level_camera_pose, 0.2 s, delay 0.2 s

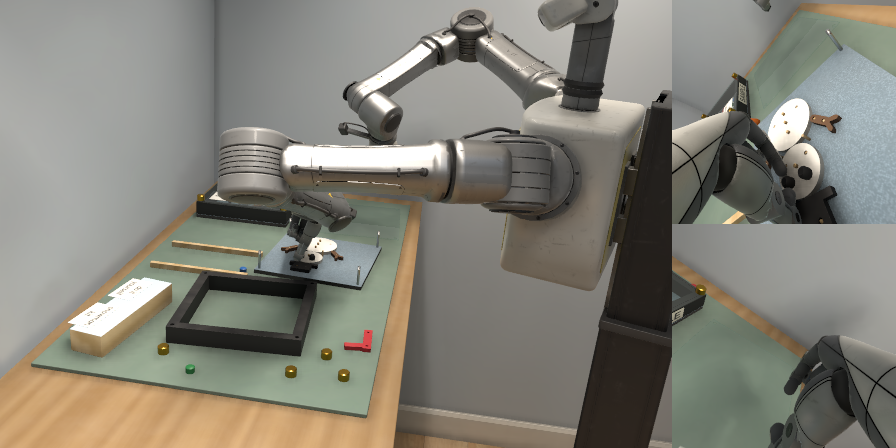R 129 516 1653, 0 100 0, 22 0 98, 21, tips 15 25 122, 17 77 124, 7 47 80, -11 44 71. L -41 604 1410, -24 97 1, -6 0 -100, 6, tips 17 -35 123, 19 -68 124, 7 -48 73, -11 -44 65. Base. Camera 635, 2 35 94, 100 -6 0
R532629663500600500522500598021t500500500i500500500m500500500r500500500 L490651603476597501494500400006t500500500i500500500m500500500r500500500 B500500500

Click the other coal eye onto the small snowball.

L490650603476597501494499400006i500501500m499500507r500501505
